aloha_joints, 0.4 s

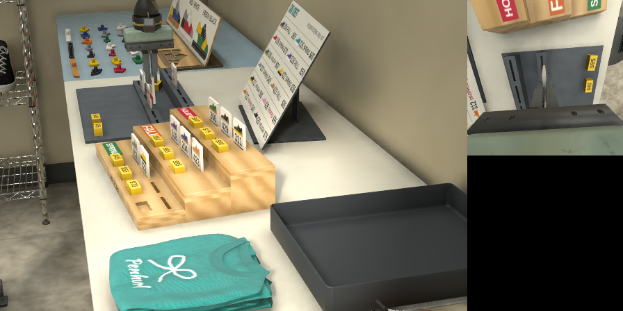R joints -17 45 -22 92 21 47 76, 611 19 132, 1 0 -100, -100 -2 -1, 4. Torso joints 577. Base. Camera 403 -1795 612, 20 91 -35, 97 -23 -2
[-0.292, 0.783, -0.375, 1.598, 0.365, 0.822, 1.321, 0.04, 0.577, 0.000, 0.000, 0.000]

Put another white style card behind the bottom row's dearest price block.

[-0.125, 0.739, -0.383, 1.618, 0.344, 0.849, 1.141, 0.00, 0.577, 0.000, 0.000, 0.000]
